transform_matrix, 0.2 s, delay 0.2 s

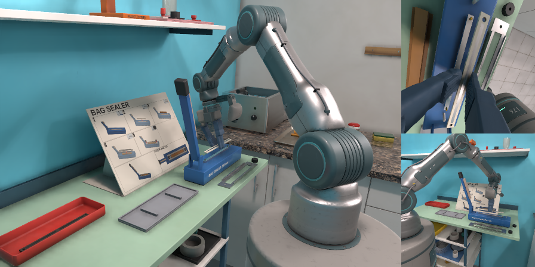R 557 201 100, -17 -26 -95, -50 -81 31, 13. Base. Camera -635 306 514, 96 -2 -30, -1 -100 4
matrix: 0.850 -0.500 -0.166 0.557 -0.527 -0.809 -0.259 0.201 -0.005 0.308 -0.951 0.100; gripper: 0.013
base: 0.000 0.000 0.000

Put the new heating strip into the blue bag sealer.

matrix: 0.850 -0.500 -0.162 0.563 -0.526 -0.810 -0.258 0.205 -0.003 0.305 -0.952 0.097; gripper: 0.009
